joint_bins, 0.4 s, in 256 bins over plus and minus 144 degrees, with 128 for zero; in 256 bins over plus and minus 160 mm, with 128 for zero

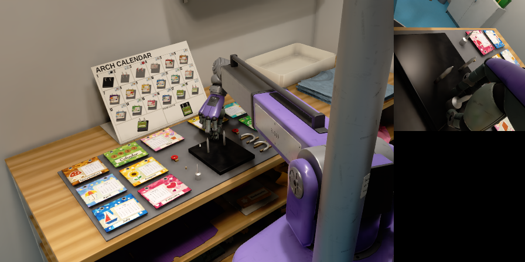R joints 26 83 303 25 -110 -136, 692 -245 50, 0 0 -100, -38 92 0, 21, tips 15 30 122, 24 66 123, 6 66 123, -9 31 79, -18 32 70. Torso joints 687. Base. Camera -244 536 785, 69 -51 -51, -63 -78 -6

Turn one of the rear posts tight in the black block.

128 128 128 128 128 128 43 128 131 128 128 123 127 128 124 128 128 128 128 128 128 128 128 128 128 128
